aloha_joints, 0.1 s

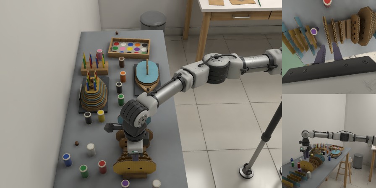R joints -1 90 -83 43 84 -96 -137, 886 255 155, 0 -2 -100, -1 -100 2, 23. Torso joints 663. Base. Camera 889 808 1032, -3 -69 -72, -100 4 0
[-0.011, 1.575, -1.444, 0.742, 1.469, -1.670, -2.386, 0.21, 0.663, 0.000, 0.000, 0.000]

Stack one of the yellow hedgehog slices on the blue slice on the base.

[-0.018, 1.562, -1.442, 0.727, 1.463, -1.654, -2.385, 0.21, 0.663, 0.000, 0.000, 0.000]
